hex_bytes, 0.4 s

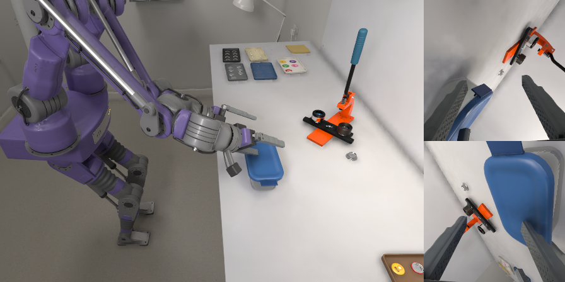R 142 509 543, 73 58 37, -69 64 34, 80. L 104 545 663, 91 42 4, 31 -72 63, 80. Camera 616, -2 66 75, 100 2 0

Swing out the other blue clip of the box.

84B85E8548008008000007DB830897800800800000
